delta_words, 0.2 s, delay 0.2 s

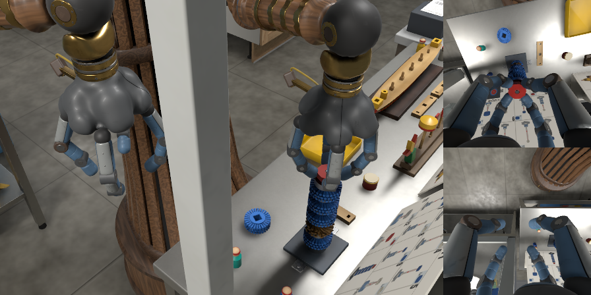R -182 529 562, 0 100 0, 100 0 6, 76, tips 0 -48 179, 47 0 179, 0 47 179, -47 0 179. L 172 604 611, 0 100 0, 11 0 99, 33, tips 0 26 177, 26 0 177, 1 -26 177, -26 -1 178. Base. Camera 832, -2 66 75, 100 3 0

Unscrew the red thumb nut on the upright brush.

R right 0 open 1i501500501m500501501r499500501 L up 2 ccw 48 close 15t500472483i460498472m498541471r541503471 B500500500
